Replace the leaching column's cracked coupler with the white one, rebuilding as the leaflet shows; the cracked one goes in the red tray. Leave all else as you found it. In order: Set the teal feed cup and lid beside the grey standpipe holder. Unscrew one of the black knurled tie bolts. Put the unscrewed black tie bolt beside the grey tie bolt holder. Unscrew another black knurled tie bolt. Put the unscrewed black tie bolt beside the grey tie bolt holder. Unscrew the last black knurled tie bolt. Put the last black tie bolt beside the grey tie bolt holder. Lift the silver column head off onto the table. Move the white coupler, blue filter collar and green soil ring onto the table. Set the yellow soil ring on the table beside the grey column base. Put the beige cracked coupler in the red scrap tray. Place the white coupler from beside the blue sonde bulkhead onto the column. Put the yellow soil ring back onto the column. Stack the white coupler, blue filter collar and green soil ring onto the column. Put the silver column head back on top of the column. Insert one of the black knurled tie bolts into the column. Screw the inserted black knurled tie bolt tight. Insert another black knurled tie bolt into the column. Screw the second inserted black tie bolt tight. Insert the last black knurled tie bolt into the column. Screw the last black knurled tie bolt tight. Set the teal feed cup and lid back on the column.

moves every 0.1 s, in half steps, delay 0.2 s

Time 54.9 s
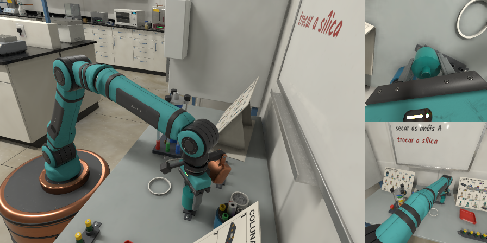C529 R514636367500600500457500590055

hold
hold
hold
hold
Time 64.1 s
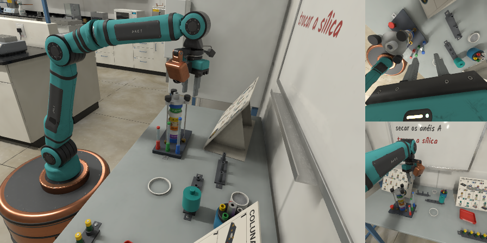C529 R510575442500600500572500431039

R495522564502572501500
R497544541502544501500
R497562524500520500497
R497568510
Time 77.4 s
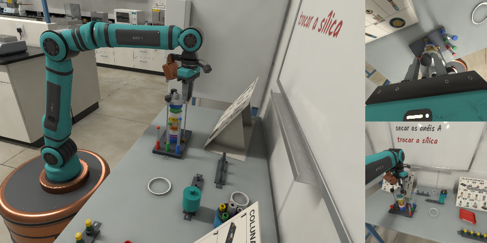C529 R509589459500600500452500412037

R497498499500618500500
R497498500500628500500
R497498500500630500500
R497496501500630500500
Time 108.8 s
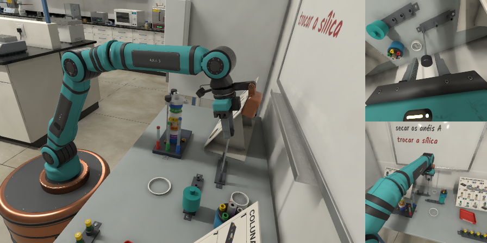C529 R543594401527596489540499591042

R494432507500504500500
R480412520504520500500
R465414533509540500500
R447436550516568501500
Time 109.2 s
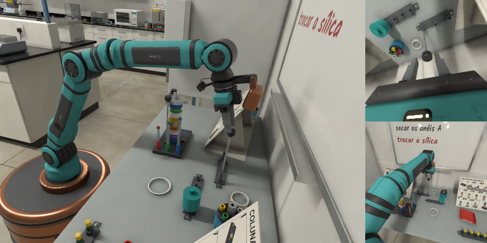C529 R543586401527596489542499591042

R435460563521588500500
R429478572524600499500
R425484575525604500497
R422488577526606502500
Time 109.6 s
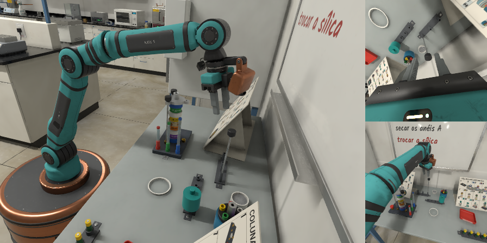C529 R533576410522597488576490565042

R424490578526606502500
R423490578525606501500
R421488578522606502500
R420488577516606505500
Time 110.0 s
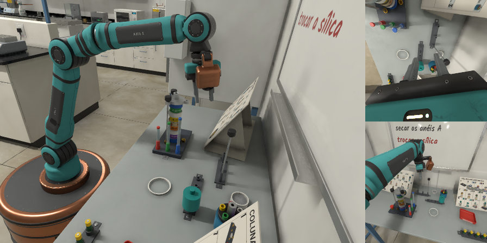C529 R520574424516598492599485503039

R422490578514606507500
R423490576512606508500
R422490576514606507500
R426492573512608508500
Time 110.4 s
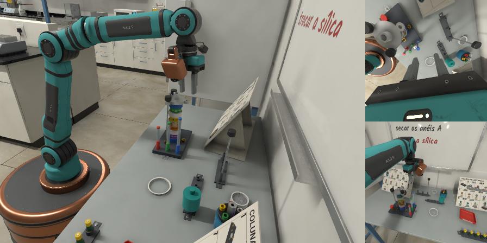C529 R506573437509599494579489440039

R431500568512602507497
R443516558511584506500
R457534544507558505500
R474556527505532503500
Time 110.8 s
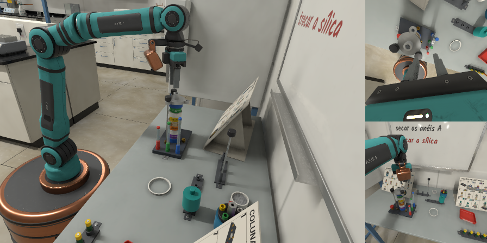C529 R493572450502600498526497404036

R486568514
R494570506
R496560502
R498536502
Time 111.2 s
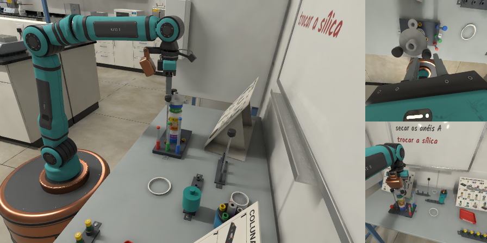C529 R489583454500600500506500400036

hold
hold
R498498500
hold
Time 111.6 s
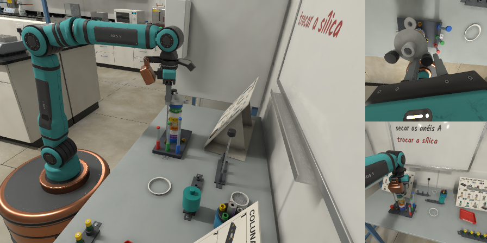C529 R489589454500600500507500400036

hold
hold
R498498500
hold
hold
R498498500
hold
R498498498500500500482
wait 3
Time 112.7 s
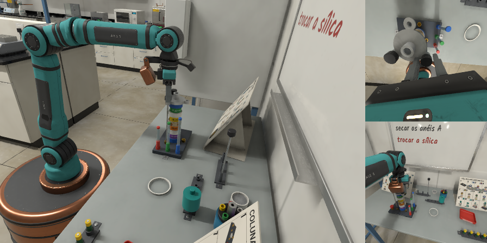C529 R489589454500600500507500400027

R498498500498492500500
R498498500498456500500
R498498500500412500500
R498498500500380500500
R498498499498370499500
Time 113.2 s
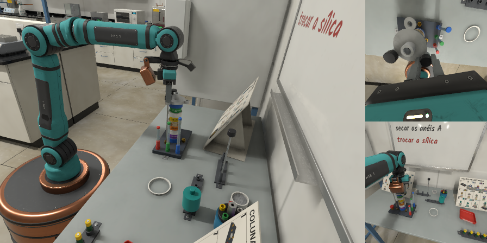C529 R489589454500600500514500401026

R497498501498370499500
R497498500498372499500
R497498500499372498500
R497498499499370498500
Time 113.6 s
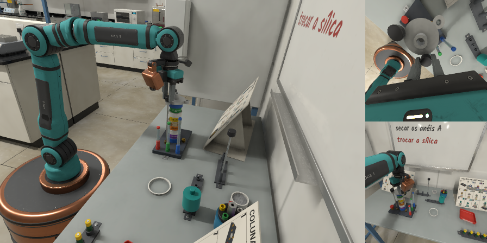C529 R489589454500600500579500438026

R498498501499370498500
R498498500500370498500
R498498500500372498500
R497498501501372498500
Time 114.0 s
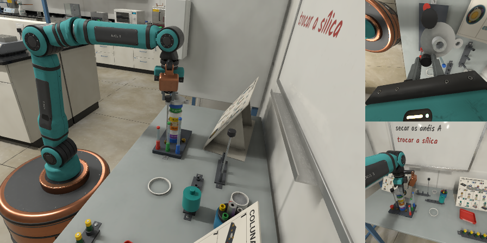C529 R489589454500600500599500514026

R497498501501370498500
R497498500501370499500
R497498500500370500500
R497498499500372500500
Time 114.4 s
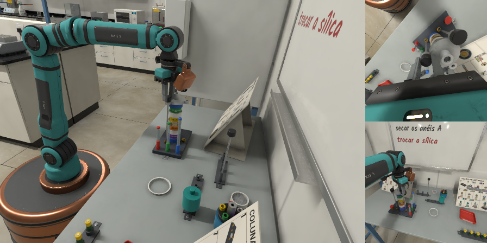C529 R489589454500600500559500581026

R498498500500372500500
R498498500500370500500
R498498500500370500500
R497498501500370500500
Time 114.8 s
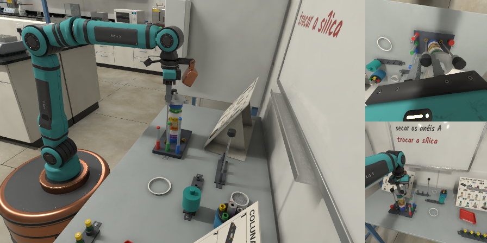C529 R489589454500600500482500598026

R497498501500372500500
R497498500500372500500
R497498499500370500500
R497498499500370500500
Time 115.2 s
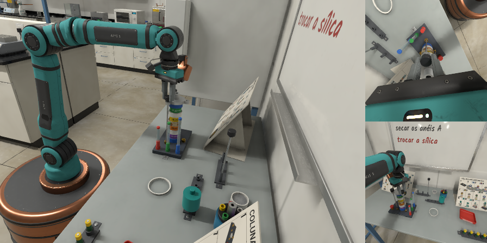C529 R489589454500600500416500555026

R498498500500370500500
R498498500500372500500
R498498500500372500500
R497498501500378500500
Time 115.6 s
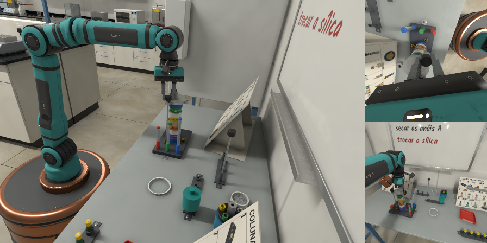C529 R489589454500600500403500477026

R497498500500414500500
hold
hold
hold
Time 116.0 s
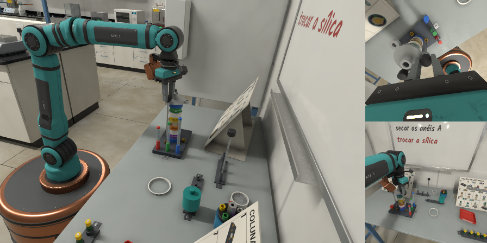C529 R489589454500600500442500418026

hold
R497498499500500500510
R497498499500510500500
R497498499500546500500
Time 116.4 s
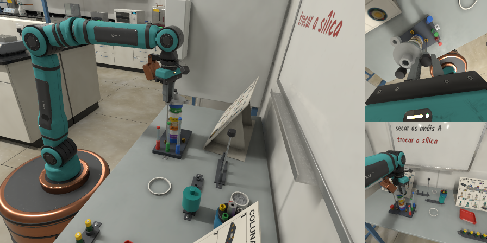C529 R489589454500600500446500416030

R498498501500588500500
R498498501500618500500
R499498501500628500500
R497498501500630500500
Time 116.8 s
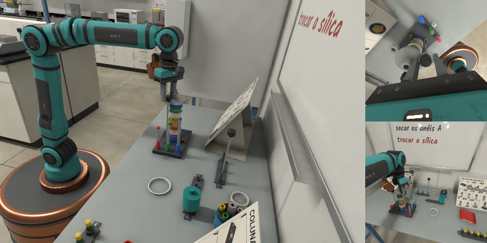C529 R489589454500600500421500438036

R497496501500628500500
R498496502500628500500
R498498500500628500500
R498498500500630500500
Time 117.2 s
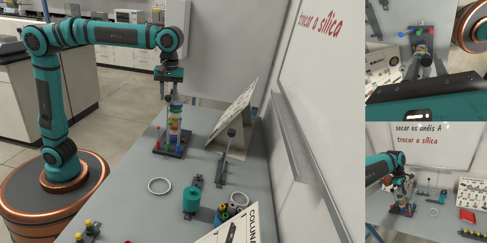C529 R489589454500600500401500514036

R498498501499630498500
R498498501499630498500
R497498500500628500500
R497498501500628500500
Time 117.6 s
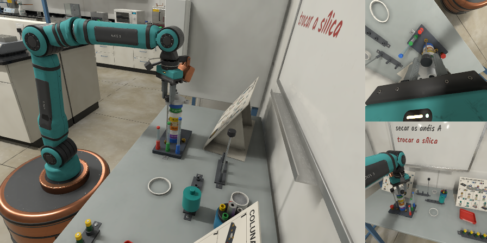C529 R489589454500600500442500581036

R497498501500628500500
R498496502500630498500
R498496500500630498500
R498498501500628500500
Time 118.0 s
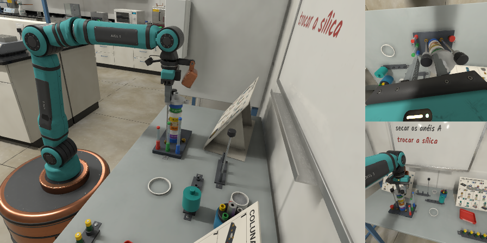C529 R489589454500600500518500598036

R498498501500628500500
R498498501500628500500
R497496500500630500500
R497498501499628502500
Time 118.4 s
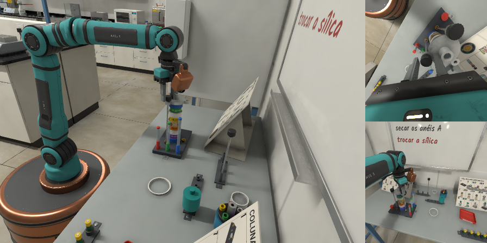C529 R489589454500600500583499555036

R498498501499628502500
R500498502500628500500
R498498500500630500500
R498498501500630500500
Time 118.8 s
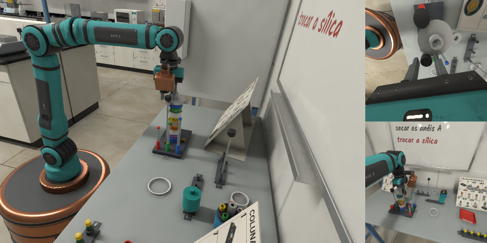C529 R489589454500600500598500478036

R498498501500630500500
R499498501500628500500
R497498500500620500500
R498498499502584501500
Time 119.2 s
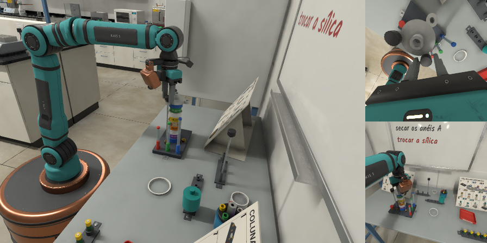C529 R489589454500600500551500414036

hold
hold
R498496502500502500500
hold
